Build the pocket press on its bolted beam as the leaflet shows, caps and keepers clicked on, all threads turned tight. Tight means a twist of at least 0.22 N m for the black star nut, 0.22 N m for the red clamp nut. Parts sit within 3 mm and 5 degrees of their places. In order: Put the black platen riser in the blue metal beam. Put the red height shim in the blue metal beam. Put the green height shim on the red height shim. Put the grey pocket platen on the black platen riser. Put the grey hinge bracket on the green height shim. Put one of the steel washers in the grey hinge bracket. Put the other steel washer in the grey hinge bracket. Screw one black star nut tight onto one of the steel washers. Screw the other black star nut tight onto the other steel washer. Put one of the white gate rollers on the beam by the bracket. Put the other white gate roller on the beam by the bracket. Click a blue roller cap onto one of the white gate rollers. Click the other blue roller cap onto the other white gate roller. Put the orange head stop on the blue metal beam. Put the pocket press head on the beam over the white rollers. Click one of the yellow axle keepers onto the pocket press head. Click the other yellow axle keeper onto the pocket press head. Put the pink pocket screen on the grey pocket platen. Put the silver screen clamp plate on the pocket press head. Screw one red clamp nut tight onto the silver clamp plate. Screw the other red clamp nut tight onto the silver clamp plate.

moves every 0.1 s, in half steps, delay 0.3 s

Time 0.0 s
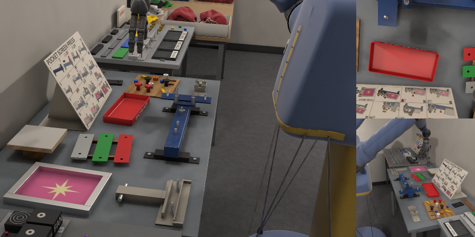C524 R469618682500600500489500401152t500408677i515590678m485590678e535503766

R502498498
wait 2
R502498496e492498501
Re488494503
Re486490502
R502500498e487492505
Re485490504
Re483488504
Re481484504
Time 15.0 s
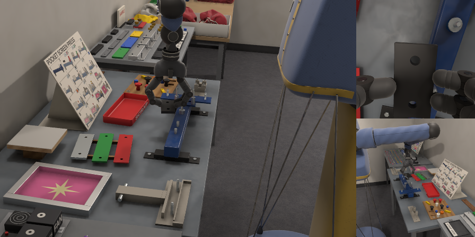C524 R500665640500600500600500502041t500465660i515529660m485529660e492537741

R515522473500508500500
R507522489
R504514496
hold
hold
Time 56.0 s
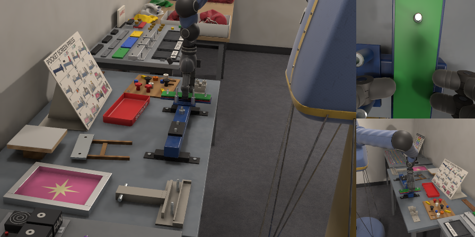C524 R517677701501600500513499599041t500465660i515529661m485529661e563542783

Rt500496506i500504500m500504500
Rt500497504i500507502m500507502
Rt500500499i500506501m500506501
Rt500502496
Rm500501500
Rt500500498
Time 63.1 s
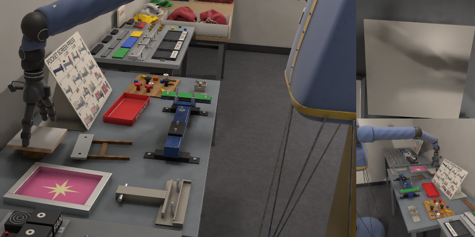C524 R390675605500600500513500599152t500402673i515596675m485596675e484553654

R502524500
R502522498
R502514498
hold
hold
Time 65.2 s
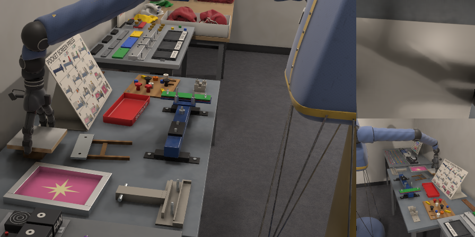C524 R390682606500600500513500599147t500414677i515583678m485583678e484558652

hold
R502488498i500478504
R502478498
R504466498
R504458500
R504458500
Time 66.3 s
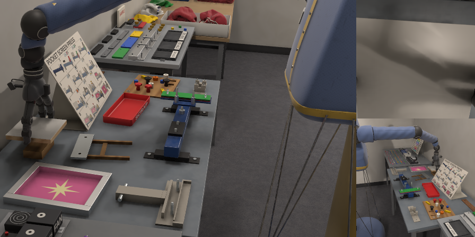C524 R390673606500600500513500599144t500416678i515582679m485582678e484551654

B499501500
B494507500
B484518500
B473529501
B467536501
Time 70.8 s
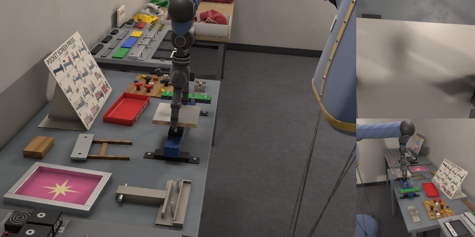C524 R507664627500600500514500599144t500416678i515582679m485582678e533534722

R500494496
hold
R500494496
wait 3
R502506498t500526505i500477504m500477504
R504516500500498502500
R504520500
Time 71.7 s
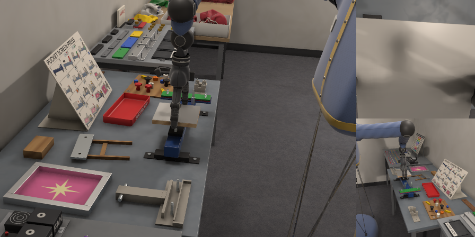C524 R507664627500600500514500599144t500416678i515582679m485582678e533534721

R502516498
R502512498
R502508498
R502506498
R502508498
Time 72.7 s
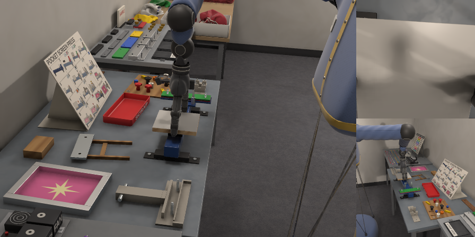C524 R507672627499600499513501599144t500415678i515582679m485582678e532540721

Rt500499500i500501500m500501500
R502498498t500498500i500502500m500502500
Rt500497500i500503500m500503500
Rt500497500i500504500m500504500
Rt500491497i500510497m500510497
Rm500509497
hold
Ri500503499
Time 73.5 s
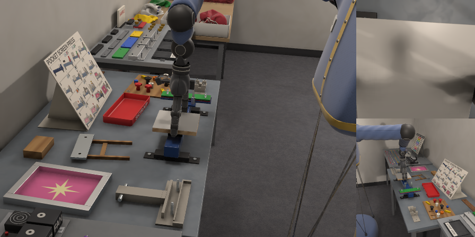C524 R507672627499600499513501599152t500411677i515587678m485586678e532540721

hold
hold
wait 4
R502482498
R502464500
R505440511e522460520
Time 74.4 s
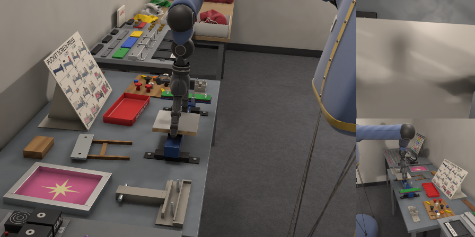C524 R507672627499600500513501599152t500403674i515596675m485595675e532540721

R509424529t500509503i500495503m500498502e538450536
R515430564t500516503i500488503m500490503e564460561
R522450597i500487502m500489503e588476584
R525476619t500506500i500489500m500489501e606498600
R527490626t500505500i500489500m500488500e611506594
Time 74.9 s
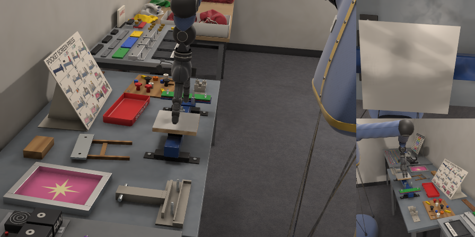C524 R508659632498600499513501599152t500407675i515593677m485595676e537532725

R528498628t500506500i500488500m500489500e613512587
R527498626t500507500i500488500m500488500e616512579
R527496624t500506500i500488500m500488500
R529496624t500507500i500488500m500488500
R528496628t500507500i500488500m500488500
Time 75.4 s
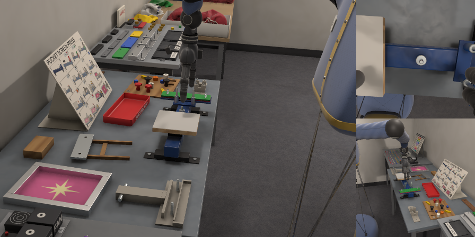C524 R514655664499600499513501599129t500422677i515573678m485575678e563530748

R529500626t500508500i500488500m500488500e612522546
R526498628t500508500i500495500m500488500
R525496625t500509500i500495500m500495500
R529498626504502498500t500509500i500496500m500496500
R529496626t500510500e592526522
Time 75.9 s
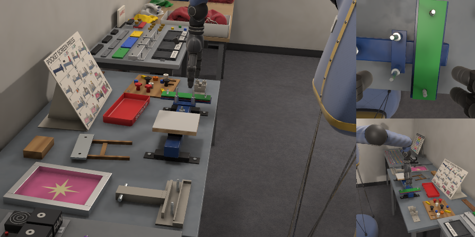C524 R522655697499600499512502599100t500433677i515555678m485557678e595535765

R527496626t500500499m500497500e589524518
R527496626t500507499i500492499m500491499e583526513
R527500626t500504500i500499500m500499500
R525506621t500510500i500494500m500495500
R521520603t500501500i500503500m500504500
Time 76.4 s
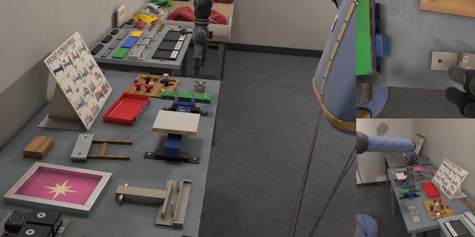C524 R529655731500600499513501599085t500443677i515551678m485550678e622543773

R518536578i500503500m500503500
R510548553
R506556535t500499500
R504560519
R503562508
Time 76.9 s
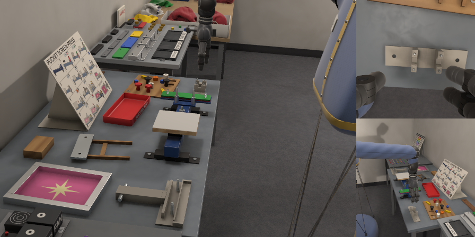C524 R534661758500600499513501599078t500449676i515549678m485549678e637549774

R502552500
R500536498
R500518496
hold
hold
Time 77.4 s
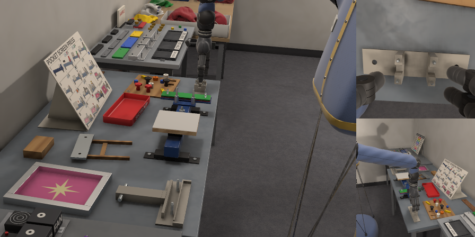C524 R535677762500600500513500599079t500448676i515550678m485550678e635551774

hold
hold
R500510498
R498524500
R498534500
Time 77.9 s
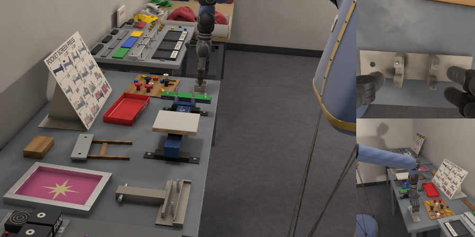C524 R535678762500600500513500599079t500448676i515550678m485550678e635551774

R500536498
R502532498
R502522498
R502510496e494510497
hold
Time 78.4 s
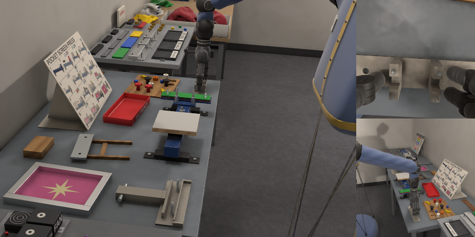C524 R534686762500600500513500599079t500448676i515550678m485550678e631552774

hold
Rt500504500i500496500m500496500
Rt500505500i500495500m500495500
Rt500505500i500495500m500495500
Rt500505500i500495500m500495500
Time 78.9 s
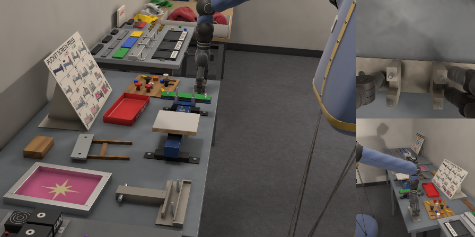C524 R535689762500600500513500599079t500448676i515550678m485550678e631553774

Rt500505500i500495500m500495500
Rt500505500i500495500m500495500
Rt500505500i500500501m500499500
Rt500505499i500496499m500496499
Rt500517497i500487498m500487498
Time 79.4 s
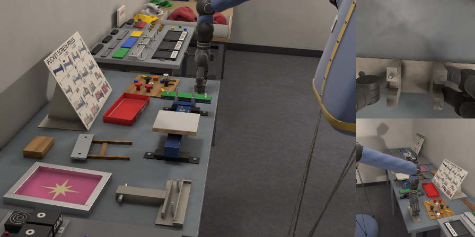C524 R534689762500600500513500599065t500456676i515543678m485543678e631553774

Rt500527493i500478495m500478496
Rt500529492i500477495m500477495
Rt500530491i500475494m500475494
Rt500530491
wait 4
R502494498
hold
hold
hold
R500480498
R500464496
R499442488
R498430480500502500500
R493432469500516500500
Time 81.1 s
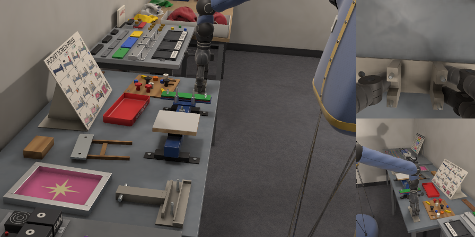C524 R534688762500600500513500599061t500458676i515542678m485542678e631553774

R490446461500530498500
R487460450500540498500
R484468444500546498500
R483474438498548500500
R483476432498550500500
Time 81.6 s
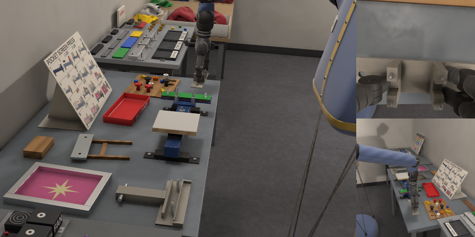C524 R533674757500600500524500597061t500458676i515542678m485542678e633552774

R483478430500548500500
R483478430500548500500e458486494
R481478430500548500500
R481478432500550500500
R481478432498550500500
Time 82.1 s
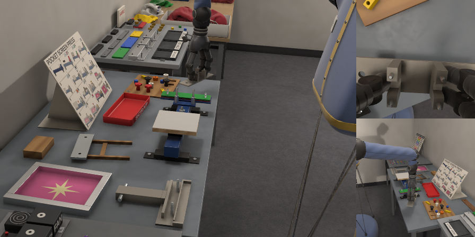C524 R528668741500600501563500578061t500458676i515542678m485542678e625550773

R483478432498548500500
R483478432500548498500
R483478430500548498500e445488486
R481478430500548500500e449486486
R483478432500548500500e449488484
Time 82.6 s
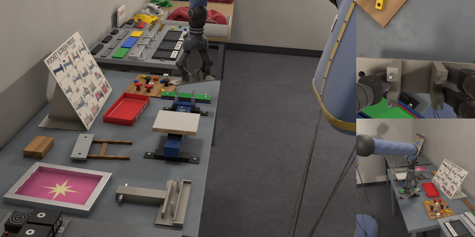C524 R523663723500600500590500543061t500458676i515542678m485542678e614547771

R485480434500548500500e451490485
R486486440500544500500
R490498459500528500500
R496508477498512500500
R499508492498504500500
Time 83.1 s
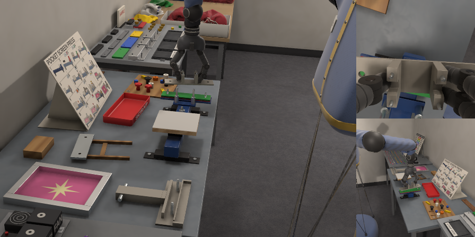C524 R518659706501600501600499500061t500458676i515542678m485542678e599543767

hold
R502496498
hold
hold
hold
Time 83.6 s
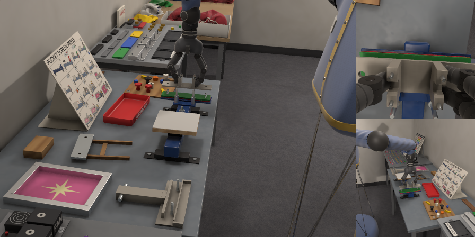C524 R516660700501600500599499487061t500458676i515542678m485542678e594544766

hold
hold
R502496498
hold
R502496498
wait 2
R502508496
R501518494502500500500
R501520494
R500514496
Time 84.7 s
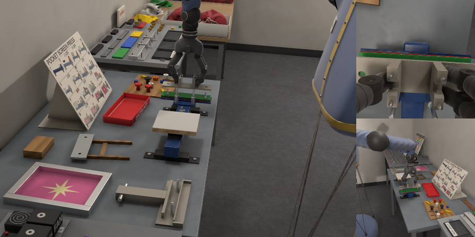C524 R516661700501600500599499487061t500458676i515542678m485542678e594544766

R502512496
R502514496
R502516498
R502518498
R502510498
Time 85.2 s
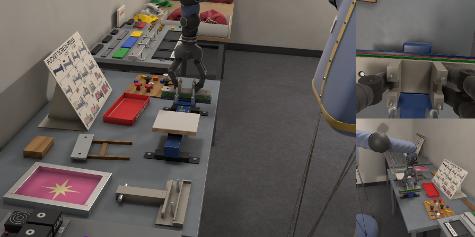C524 R516666700502600501599499487061t500458676i515542678m485542678e592546765

hold
hold
R502498498t500523494i500481496m500481496
Rt500508499i500493499m500494499
Rt500499500i500501500m500501500
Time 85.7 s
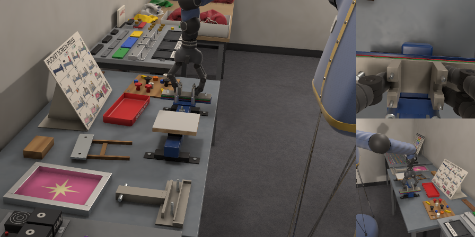C524 R516670700501600501599499487061t500459676i515542678m485542678e592548765

Rt500498500i500502500m500502500
Rt500497500i500503500m500503500
Rt500496500i500504500m500504500
Rt500492500i500507500m500507500
Ri500505500m500505500
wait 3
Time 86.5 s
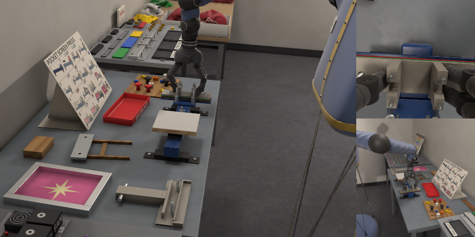C524 R516670700501600501599499487072t500452676i515547678m485547678e592548765

hold
R500486496
R500476496
R502462498e512484505
R502456498e512480505
R502458498
R502472496
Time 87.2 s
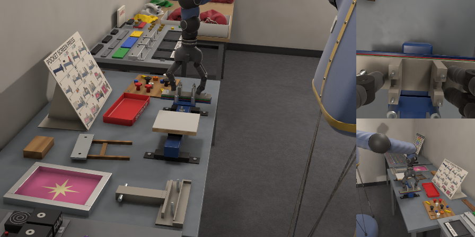C524 R516668700501600501599499487079t500448676i515550678m485550678e592547765

R502484498
R500492498
hold
hold
Ri500501500
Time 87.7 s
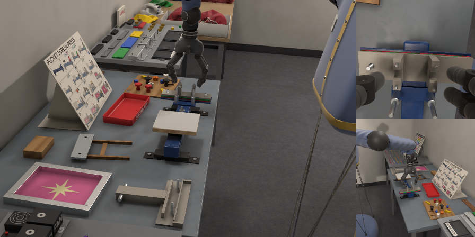C524 R516660700501600501599499487079t500448676i515550678m485550678e593544765

Rt500494502i500507502m500507502
Rt500484504i500518503m500518503
Rt500469502i500532501m500532501
Rt500470500i500531499m500531499
Rt500476497m500520498
Rt500490498i500511498m500511498
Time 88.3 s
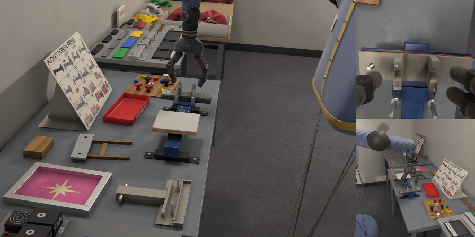C524 R516660700501600501599499487093t500441678i515557680m485557680e593543765

Rt500495498
Rt500499499
R502494500t500503500i500496500m500496500
R500486504t500512500i500488500m500489500
R497476514m500489500e512484503
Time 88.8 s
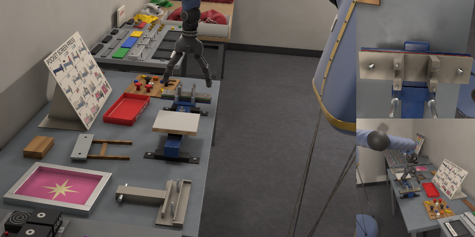C524 R516660700501600501599499487152t500409677i515590678m485589678e593543765

R486480541500502502500t500510499i500490499m500490499e520476504
R474488570t500507499i500490499m500490499e525486507
R466492595500504500500t500506500i500489500m500489500e527500509
R460494610t500506500i500488500m500488500e523504509
R457494616t500507500i500490500m500490500e515504506
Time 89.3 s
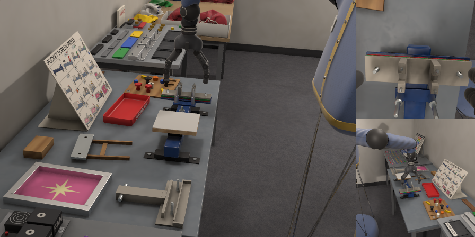C524 R515657704501600501599499486134t500421677i515578678m485577679e595540766

R457494618502502502500t500507500i500495500m500495500e510502503
R457494618502504502500t500508500i500497500m500497500
R457492618502504502500t500499500i500497500m500498500
R457492618t500508501i500489500m500489500
R457494618502502502500t500503500i500499500m500499500e473498491
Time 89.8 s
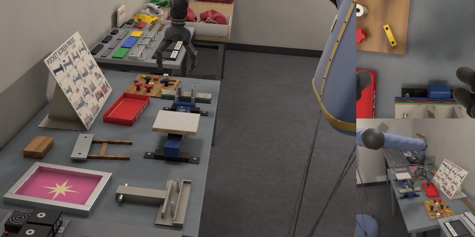C524 R504657733501600500599499484108t500431677i515562678m485562678e600540767

R457494618502504502500t500506500i500497500m500497500e465496488
R457492616t500500499i500505500m500505500e459498486
R463494603504502502500m500503500e452502483
R467494585504502502500i500503500
R475494560
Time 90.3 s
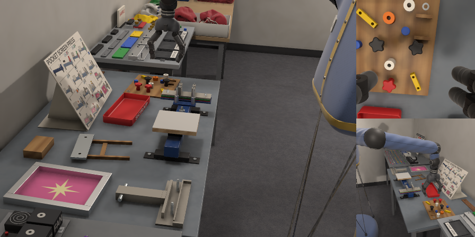C524 R492656764501600499598499481097t500438677i515557678m485557678e597540766

R486494539504502500500
R494494517
R500496502
hold
hold
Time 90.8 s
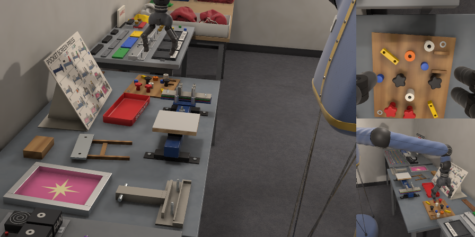C524 R485655785500600499598500480100t500438677i515560678m485560678e588539763

hold
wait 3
R502494496
hold
hold
hold
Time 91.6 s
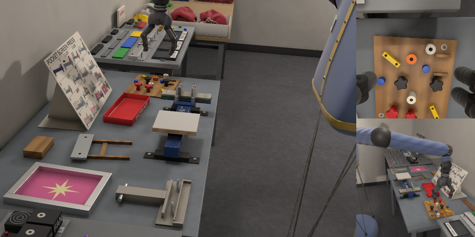C524 R484655786500600500598500480100t500438677i515560678m485560678e588539763

R499484494t500510500i500492500m500492500
R495476489500504500500t500513500i500488500m500488500
R481490472500520500500t500512500i500488500m500488500
R468514456500540500500i500488493m500488493
R454536441500554500500t500509492i500488487m500488487
R447548434500560500500t500511486i500487483m500487483
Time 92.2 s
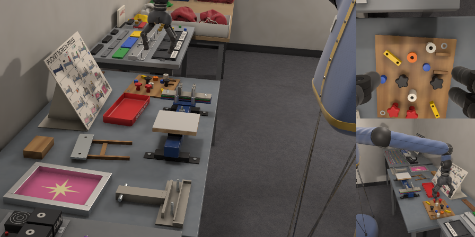C524 R484653785500600500598500479086t500445677i515554678m485554678e588539763

R445552430500562500500t500512483i500489488m500489488e435532469
R447552430500562502500t500510489i500490494m500490494
R447552428500562502500i500490498m500490498
R449552430498562502500t500504499i500488500m500488500
R447552430500562502500t500503500i500489500m500489500
